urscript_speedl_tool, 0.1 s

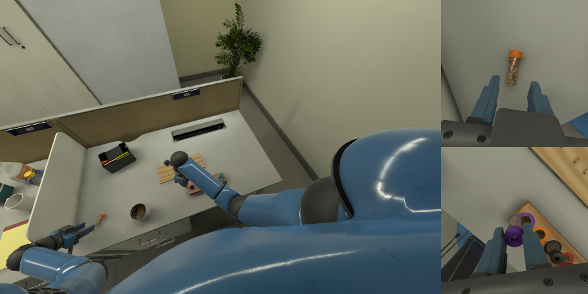R -189 785 306, -7 100 -6, 26 7 96, 26. L -663 848 97, 11 85 52, 98 0 -21, 42. Base. Camera 922, 0 83 56, 100 0 0

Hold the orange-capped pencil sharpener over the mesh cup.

speedl(in_tool([-0.032, 0.035, 0.074, -0.22, -0.13, 0.18]), a=5) # right
rq_move(207) # right
speedl(in_tool([0.000, 0.000, 0.000, 0.00, 0.00, 0.00]), a=5) # left
rq_move(140) # left
set_base([0.000, 0.000, 0.00])
